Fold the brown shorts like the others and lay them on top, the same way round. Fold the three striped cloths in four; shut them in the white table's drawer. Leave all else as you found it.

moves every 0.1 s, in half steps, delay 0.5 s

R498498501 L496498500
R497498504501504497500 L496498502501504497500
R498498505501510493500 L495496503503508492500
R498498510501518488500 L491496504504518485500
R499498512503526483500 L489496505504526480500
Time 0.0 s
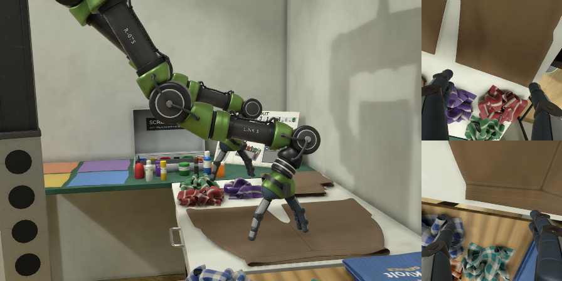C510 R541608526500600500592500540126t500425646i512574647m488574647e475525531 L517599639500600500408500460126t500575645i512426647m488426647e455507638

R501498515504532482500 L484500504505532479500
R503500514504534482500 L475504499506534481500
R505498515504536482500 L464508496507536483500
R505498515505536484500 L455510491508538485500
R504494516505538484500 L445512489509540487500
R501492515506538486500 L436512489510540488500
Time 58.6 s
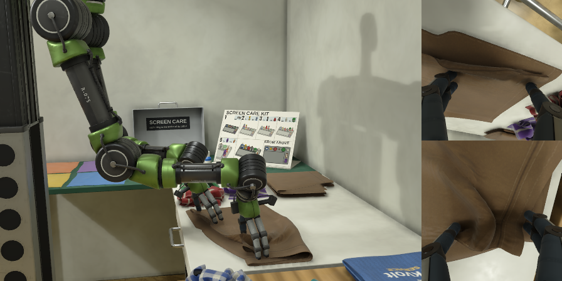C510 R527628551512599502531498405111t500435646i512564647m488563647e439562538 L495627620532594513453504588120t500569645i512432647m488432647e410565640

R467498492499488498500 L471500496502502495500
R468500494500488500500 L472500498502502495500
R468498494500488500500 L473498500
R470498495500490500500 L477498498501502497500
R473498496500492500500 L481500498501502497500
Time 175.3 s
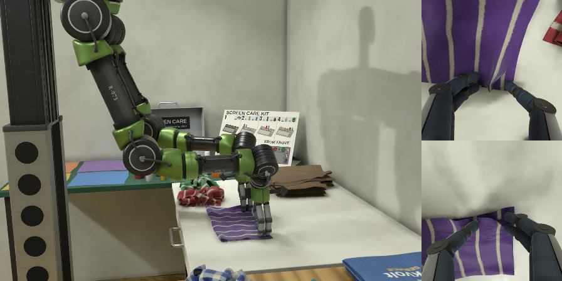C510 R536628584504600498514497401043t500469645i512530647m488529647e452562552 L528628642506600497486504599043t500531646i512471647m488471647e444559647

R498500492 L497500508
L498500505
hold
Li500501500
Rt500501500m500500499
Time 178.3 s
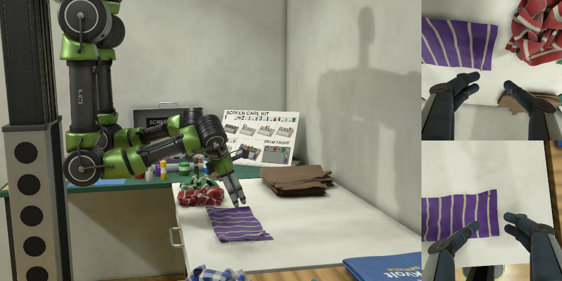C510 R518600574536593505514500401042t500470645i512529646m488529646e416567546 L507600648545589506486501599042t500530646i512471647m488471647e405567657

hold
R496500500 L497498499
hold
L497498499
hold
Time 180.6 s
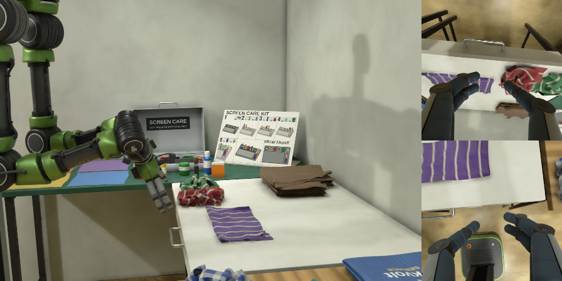C510 R463600562537593505514499401042t500470645i512529646m488529646e364567535 L452600636546588506486500599042t500530646i512471647m488471647e353567647

hold
hold
hold
hold
hold
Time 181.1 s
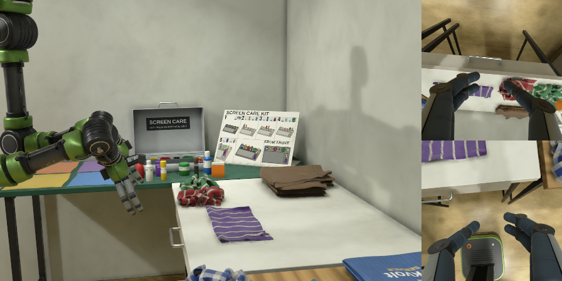C510 R445600558538593505514499401042t500470645i512529646m488529646e345567531 L435600633547588506486500599042t500530646i512471647m488471647e334567643

L496498500
hold
hold
L493504499496494496500t500502500i500498500m500498500
L487508497493488490500
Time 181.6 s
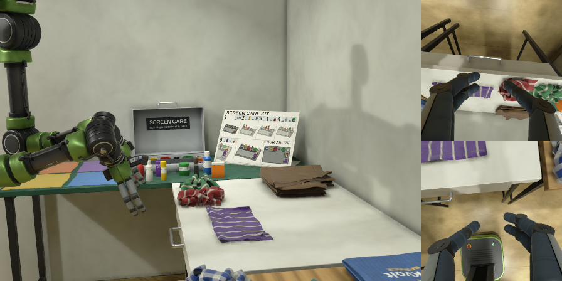C510 R447600559537593505514499401042t500470645i512529646m488529646e345567531 L436600633546588506486500599042t500530646i512471647m488471647e334567643

L484514495487482484500t500502500
R496498500 L486520494483478479500
L492526493481474476500
L496530491479472475500
L501532493479472475500
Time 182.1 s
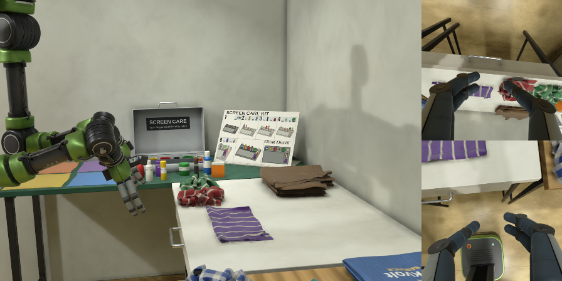C510 R447600559537593505514499401042t500470645i512529646m488529646e345567531 L436600633547588506484502599043t500530646i512471647m488470647e334567643

L501534493479472475500
L504536494479472475500
L506536495479474475500
L509536496479474475500
L509538496476474474500
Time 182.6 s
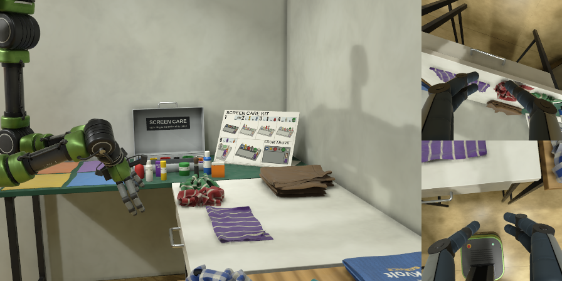C510 R447600559537593505514499401042t500470645i512529646m488529646e345567531 L435605631559580505469517594046t500532646i512470647m488469647e328567645

L509540496476474474500
L507544496474474475500
L507544496475476477500
L506546495473476478500
L504546496473476478500
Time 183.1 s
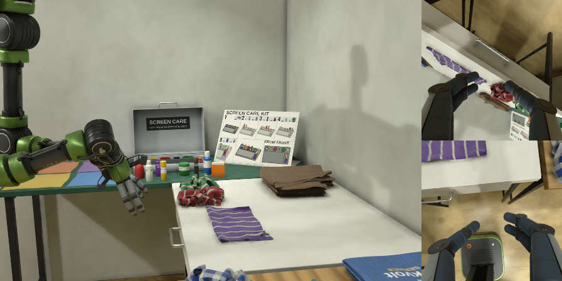C510 R447600559537593505514499401042t500470645i512529646m488529646e345567531 L436612630571570506458535583046t500532646i512470647m488469647e325566647

L503548496473476478500
L502550499471476479500
L504552498470476479500
L507552496470478479500
L513552494470480479500
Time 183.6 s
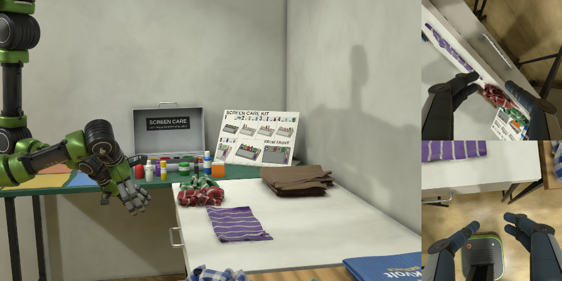C510 R447600559537593505514499401042t500470645i512529646m488529646e345567531 L439622629582557509452559565046t500532646i512470647m488469647e324566647

L519550493467484479500
L522550491467484479500
L525548492465486479500
L525546492465486479500
L523544493463488480500
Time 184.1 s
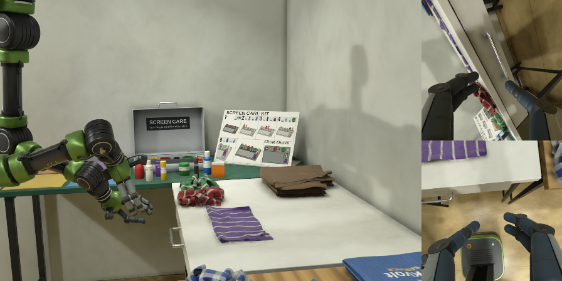C510 R447600559537593505514499401042t500470645i512529646m488529646e345567531 L441632629588546513453578542046t500532646i512470647m488469647e324566647

L521540492465488479500
L517532494470490484500
L513524494476494487500
L507514496483496493500
hold
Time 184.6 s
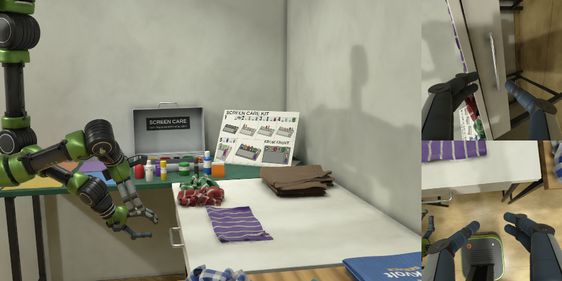C510 R447600559537593505514499401042t500470645i512529646m488529646e345567531 L446643627593535514463591516046t500532646i512470647m488469647e329567644

hold
hold
hold
hold
hold
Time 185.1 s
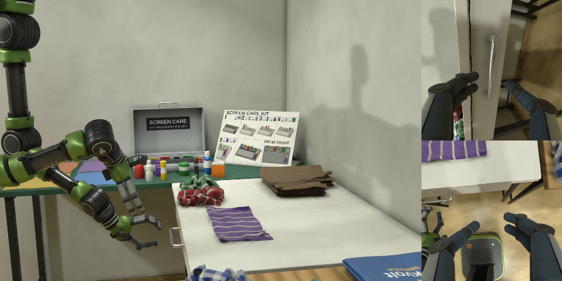C510 R447600559537593505514499401042t500470645i512529646m488529646e345567531 L449648626595528514472596497046t500532646i512470647m488469647e334567642

L502500499
hold
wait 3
L504500500
L510502502
L520504504
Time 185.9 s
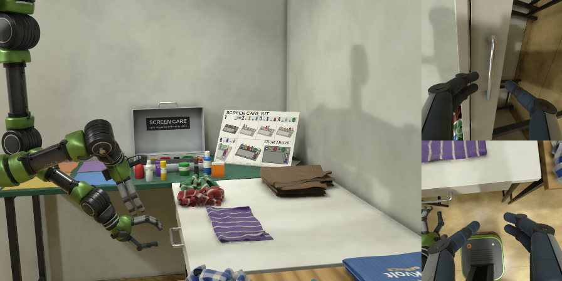C510 R447600559537593505514499401042t500470645i512529646m488529646e345567531 L450649626595528514472596496046t500532646i512470647m488469647e334567642

L527506504
L531506504502500499500
L532506506
L532508506
L532506506
L531506504500502500500
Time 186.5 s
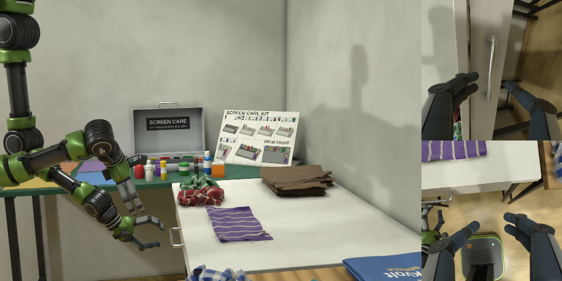C510 R447600559537593505514499401042t500470645i512529646m488529646e345567531 L452649626595528514472596496046t500532646i512470647m488469647e336567642

L531506504
L527506504
L521504503
L513502503
hold
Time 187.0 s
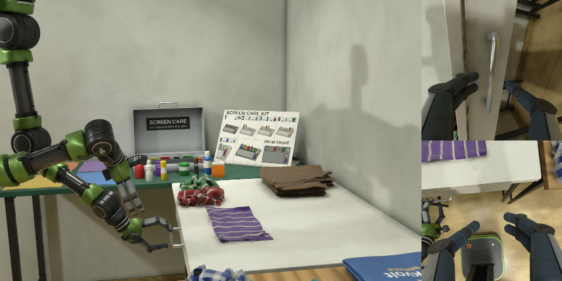C510 R447600559537593505514499401042t500470645i512529646m488529646e345567531 L459651627595527514473596497046t500532646i512470647m488469647e343567639

L500500500
hold
hold
hold
Lt500495500i500506500m500506500
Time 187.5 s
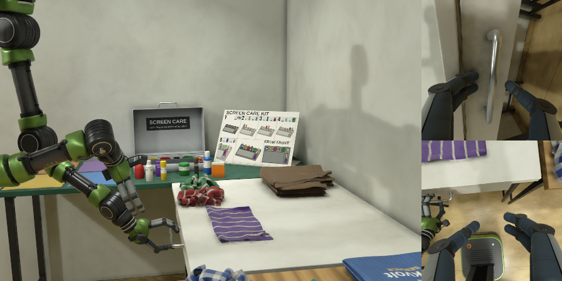C510 R447600559537593505514499401042t500470645i512529646m488529646e345567531 L464652628595527513473596497046t500532646i512470647m488469647e350566638

hold
Lt500495500i500506500m500506500
Lt500495500i500506500m500506500
Lt500495500i500506500m500506500
Lt500495500i500506500m500506500
Lt500495500i500506500m500506500
Lt500495500i500506500m500506500
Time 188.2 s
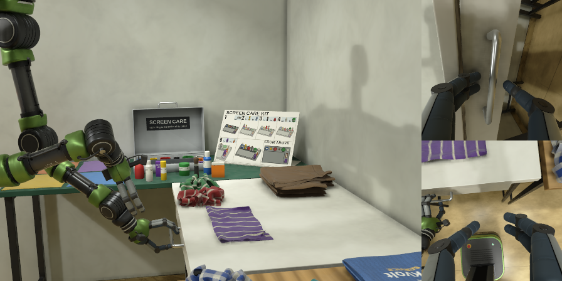C510 R447600559537593505514499401042t500470645i512529646m488529646e345567531 L464652628595527513473596497037t500528646i512474647m488473647e350566638

Lt500495500i500506500m500506500
Lt500495500i500506500m500506500
Lt500495500i500506499m500506499
Lt500495500i500506499m500506499
Lt500495500i500506500m500506500
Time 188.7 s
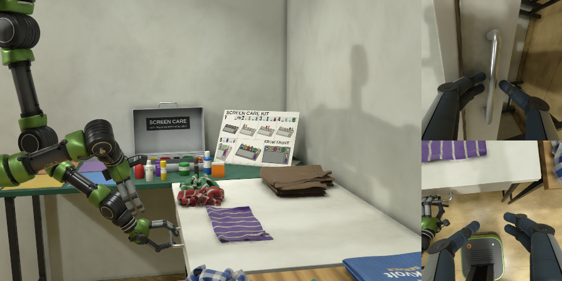C510 R447600559537593505514499401042t500470645i512529646m488529646e345567531 L464652628595527513473596497022t500521645i512482647m488482647e350566638

Lt500495500i500505500m500505500
Lt500495500i500504500m500505500
Lt500495500
Lt500494497i500505498m500505498
Lt500483490i500514493m500513493
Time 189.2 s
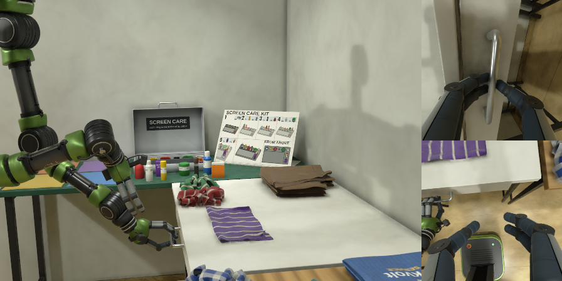C510 R447600559537593505514499401042t500470645i512529646m488529646e345567531 L464652628595527513473596497006t500513646i512491646m488490646e350566638

Lt500473482i500523487m500521487
Lt500472481i500523486m500522487
Lt500473482
Li500520488
Lt500475484i500519489
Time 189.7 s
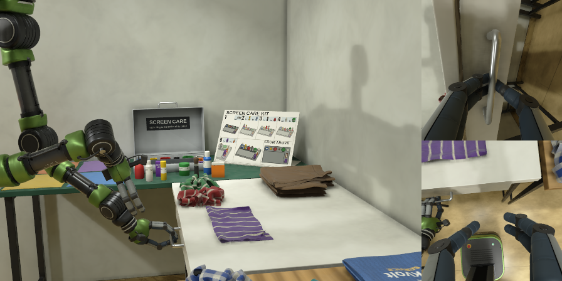C510 R447600559537593505514499401042t500470645i512529646m488529646e345567531 L464652628595527513473596497000t500508645i512495647m488495646e350566638

hold
Lm500519489
hold
Lm500519488
hold
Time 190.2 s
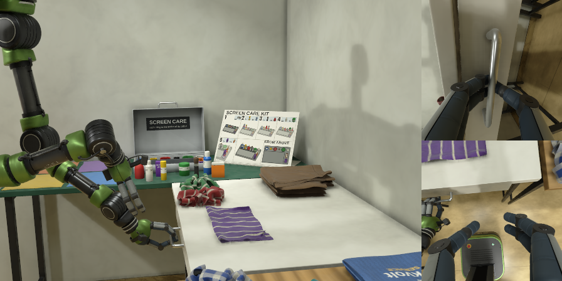C510 R447600559537593505514499401042t500470645i512529646m488529646e344567531 L465653628595527513473596497000t500505643i512500644m488500644e351566638

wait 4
Li500518489m500520487
hold
hold
hold
Lt500475483i500519488m500518489
L483494497
L479494497
L474494497
L471494496
L471496496
L471496496
L474496497
L474496497
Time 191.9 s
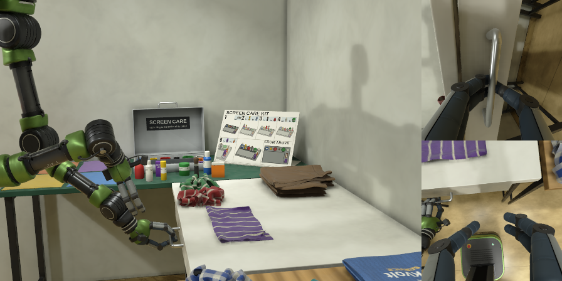C510 R447600559537593505514499401042t500470645i512529646m488529646e344567531 L464653628595527513473596497000t500505643i512500644m488500644e350566638

L474496497
L471496496
L471496496
L474496497
hold
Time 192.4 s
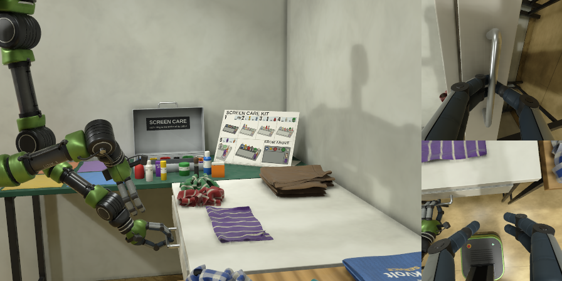C510 R447600559537593505514499401042t500470645i512529646m488529646e344567531 L461653628595527513473596497000t500505643i512500644m488500644e347567638

hold
hold
hold
L484494499
L477494498
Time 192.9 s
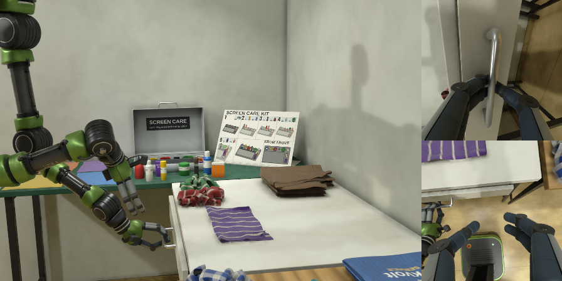C510 R447600559537593505514499401042t500470645i512529646m488529646e344567531 L458653627595527513473596497000t500505643i512500644m488500644e344567639

L467496496
L457496495
L452496493
L447496493
L447496493
L447496493
L447496493
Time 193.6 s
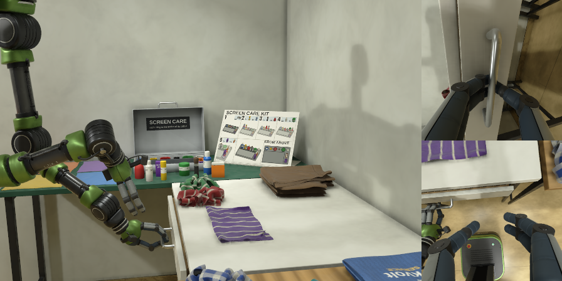C510 R447600559537593505514499401042t500470645i512529646m488529646e344567531 L457653627595527513473596497000t500505643i512500644m488500644e343567640

L447496493
L445496494
L445496494
L445496494
L447496493
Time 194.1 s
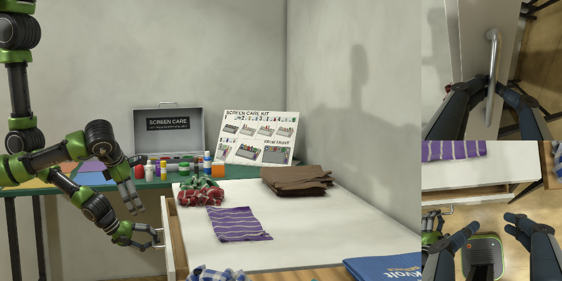C510 R447600559537593505514499401042t500470645i512529646m488529646e344567531 L449653626595527513473596497000t500505643i512500644m488500644e336567642

L447496493
L447496493
L447496493
L447496493
L447496493
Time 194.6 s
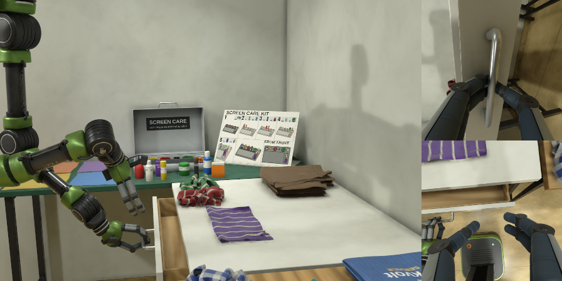C510 R447600559537593505514499401042t500470645i512529646m488529646e344567531 L441653625595527513473596497000t500505643i512500644m488500644e330567645

L447496493
L447496493
L447496493
L450496494
L457496495
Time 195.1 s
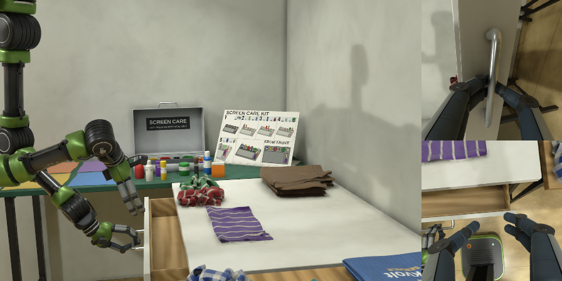C510 R447600559537593505514499401042t500470645i512529646m488529646e344567531 L433653624595527513473596497000t500505643i512500644m488500644e324566648

L466496495
hold
hold
hold
L488496499
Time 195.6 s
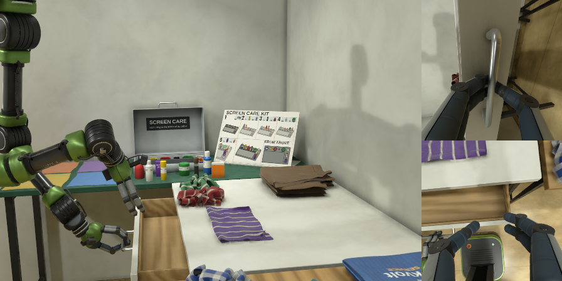C510 R447600559537593505514499401042t500470645i512529646m488529646e344567531 L425653622595527513473596497000t500505643i512500644m488500644e321565653

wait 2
L483496497
L479496497
L474496497
L474496497
L474496497
L474496497
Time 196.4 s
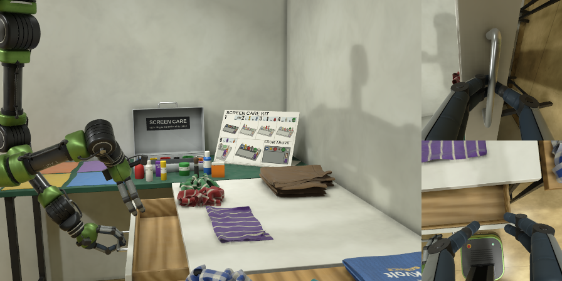C510 R447600559537593505514499401042t500470645i512529646m488529646e344567531 L421653622595527513473596497000t500504642i512500644m488500644e320564655

L474496497
L474496497
L474496497
L474496497
L473496496
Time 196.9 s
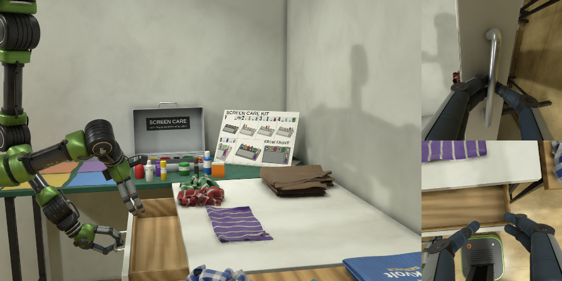C510 R447600559537593505514499401042t500470645i512529646m488529646e344567531 L418653622595527513473596497000t500504642i512500644m488500644e319564656

L473496496
L474496497
L474496497
L474496497
L474496497
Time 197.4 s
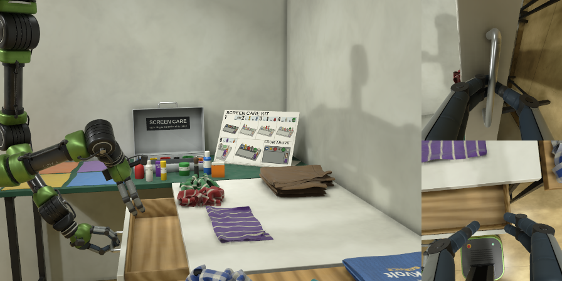C510 R447600559537593505514499401042t500470645i512529646m488529646e344567531 L415653621595527513473596497000t500504642i512500644m488500644e319564658

L474496497
L474496497
L474496497
L474496497
L474496497
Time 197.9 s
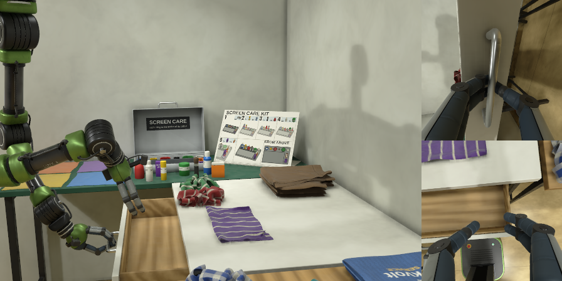C510 R447600559537593505514499401042t500470645i512529646m488529646e344567531 L412653621595527513473596497000t500504642i512500644m488500644e319563661

L474496497
L474496497
L474496497
L474496497
L474496497
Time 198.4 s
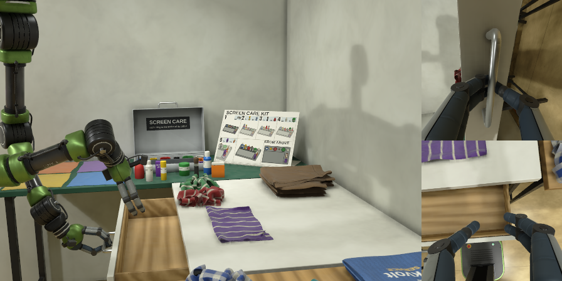C510 R447600559537593505514499401042t500470645i512529646m488529646e344567531 L409653620595527513473596497000t500504642i512500644m488500644e320563663

L476496496
L476496496
L476496496
L474496497
L474496497
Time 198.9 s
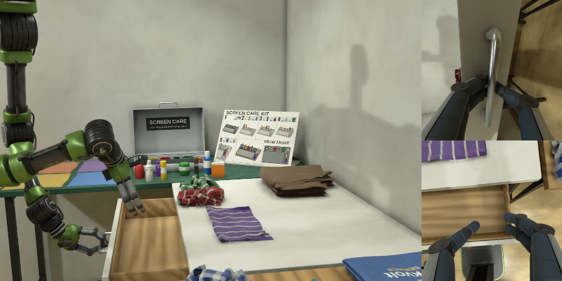C510 R447600559537593505514499401042t500470645i512529646m488529646e344567531 L406653620595527513473596497000t500504642i512500644m488500644e321562665

L474496497
L476496496
L476496496
L476496496
L476496496
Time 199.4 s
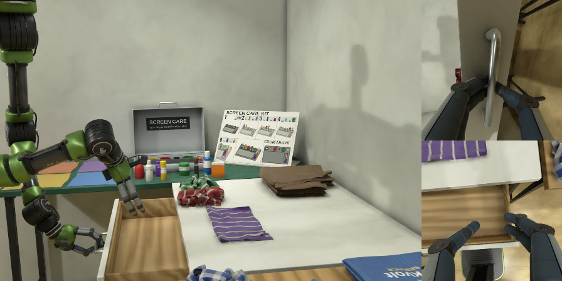C510 R447600559537593505514499401042t500470645i512529646m488529646e344567531 L403653619595527513473596497000t500504642i512500644m488500644e323562668

L477496498
L481496498
hold
hold
hold
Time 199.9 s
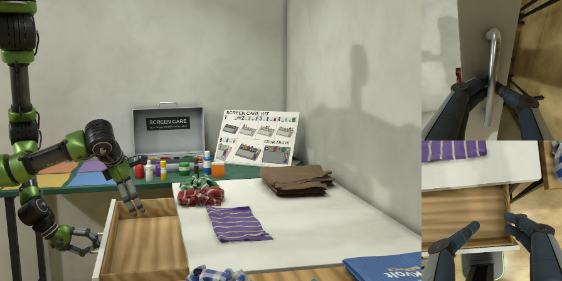C510 R447600559537593505514499401042t500470645i512529646m488529646e344567531 L399653619595527513473596497000t500504642i512500644m488500644e325562670

L497498499
hold
Lt500476484
hold
L497498499
hold
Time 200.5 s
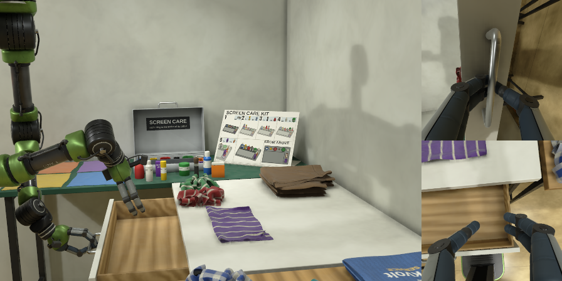C510 R447600559537593505514499401042t500470645i512529646m488529646e344567531 L398653619595527513473596497000t500504642i512500644m488500644e326562671

L497498499
Li500518489
L497498499t500478484m500517489
Li500517489
L497498499m500516489
L497498499t500480485m500515490
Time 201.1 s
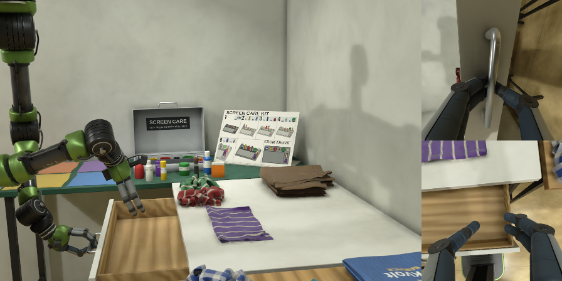C510 R447600559537593505514499401042t500470645i512529646m488529646e345567531 L398653619595527513473596497000t500503642i512500644m488500644e326562670

Rt500499500i500501500 Lt500482487i500514491m500513492
Rt500493500i500507500m500506500 Lt500496497i500501499m500500499
Lt500510503i500489503m500489503
Lt500520504i500480504m500481504
Lt500527503i500473503m500475503
Lt500524502i500475502m500475502
Rm500501501 Lt500513501i500484500m500484501
Lm500492500
Li500498499
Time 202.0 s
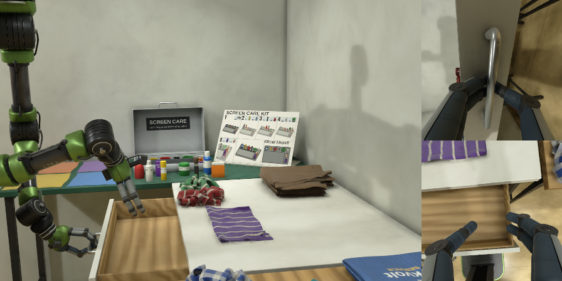C510 R447600559537593505514499401052t500465645i512534646m488534646e345567531 L398653619595527513473596497000t500507642i512496645m488495644e326562670

hold
Lt500499500i500501500
Lm500501500
hold
Li500501500
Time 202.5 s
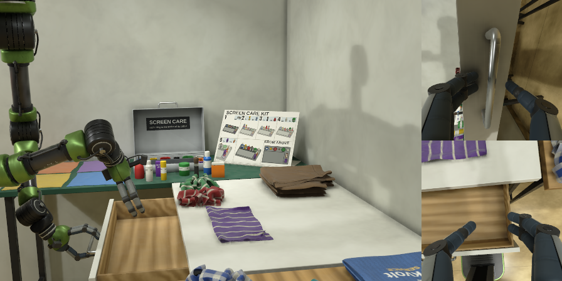C510 R447600559537593505514499401055t500464645i512535646m488536647e345567531 L398653619595527513473596497047t500533645i512468647m488469647e326562670

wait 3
L487496497
L469490496
L455486496
L453486495
L457486495
L459486494
R499500498 L467480496499498503500
R503500496501500502500 L481468498495498507500
R508500494 L495450503492496515500
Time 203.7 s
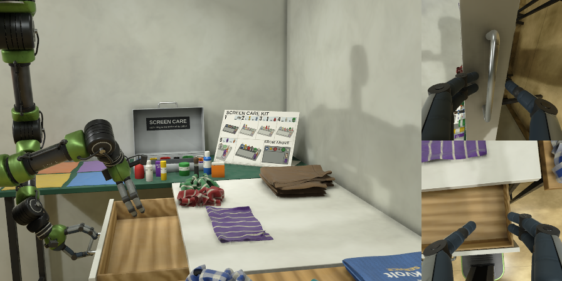C510 R447600559537593505514499401055t500464645i512535646m488536647e345567531 L395652618595527513473596497046t500532645i512470647m488470647e329561673

R512500492500500504500 L504432503489496523500
R515502490500500504500 L509420504487496529500
R517504489499500507500 L513412504485496532500
R519506488499500507500 L518416504481492530500
R520504486499500507500 L521422503476486523500
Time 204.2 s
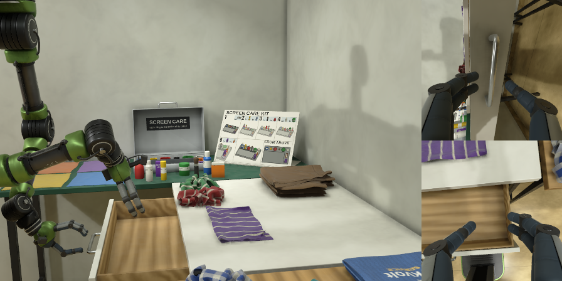C510 R447600559537593505514499401055t500464645i512535646m488536647e345567531 L387648617595529513471596496046t500532645i512470647m488470647e336560677

R520504486 L526432503473482518500
R521504483500500504500 L533438504469478513500
R521506483498500505500 L540444504468476512500
R521506483499502507500 L547446505467474510500
R522508482499502507500 L555450506469474509500
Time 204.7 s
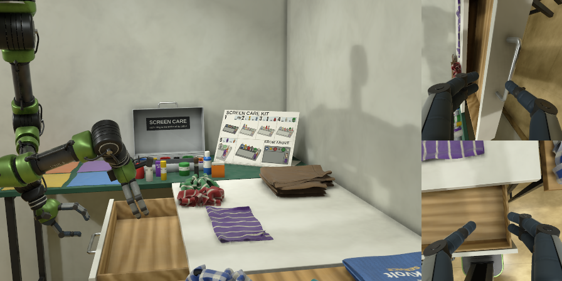C510 R450601557533594505514500401055t500464645i512535646m488536647e350567532 L388633618586549513453587485046t500532645i512470647m488470647e320554686

R522508482499500507500 L560452508469474509500
R522508482 L563454509467474510500
R522508482498500505500 L564456511467474510500
R522508482498500505500 L563458509467474510500
R523508479499500507500 L563460509467474510500
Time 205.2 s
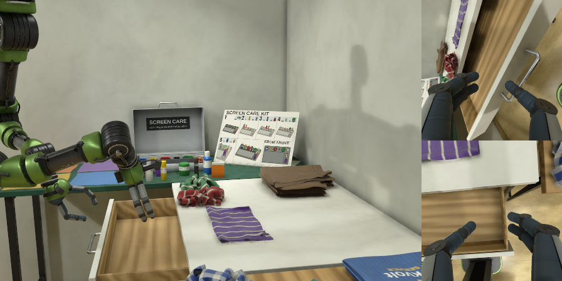C510 R454602554529596504514500401055t500464645i512535646m488536647e357567532 L395621619578561513448575460046t500532645i512470647m488470647e301552676

R523508479 L561462510469474509500
R524508481499500507500 L558462509470472508500
R524508481499500507500 L558464509472468507500
R524508481499500507500 L557466507473466504500
R523508479499500507500 L558466504473466504500
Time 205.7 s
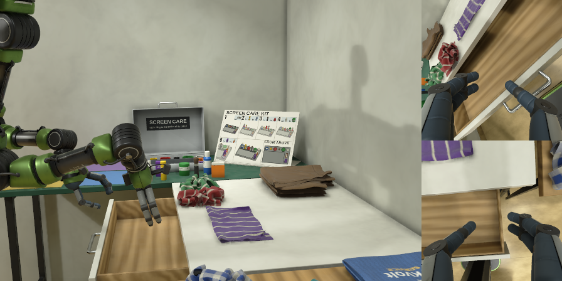C510 R459604550525597503514500401055t500464645i512535646m488536647e363567532 L408612621570570512453559434046t500532645i512470647m488470647e297556657

R523508479499500507500 L560468504473466504500
R525508479499500507500 L560468504473466504500
R525510479499500507500 L562470503473466504500
R525510479499500507500 L562470503473468504500
R525510479499500507500 L564472502474468506500
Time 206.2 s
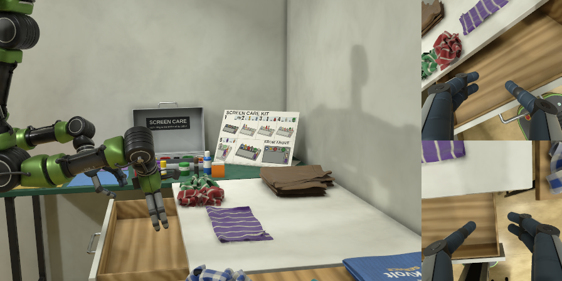C510 R465607546520598503514500401055t500464645i512535646m488536647e371565531 L421604623564576510466540415046t500532645i512470647m488470647e306562646

R526510480499500507500 L564472502474466506500
R528510479497500508500 L564474502473466504500
R524510481 L558478500475470504500
R521506483498500505500 L550482502479474504500
R512504487 L534486501486482503500
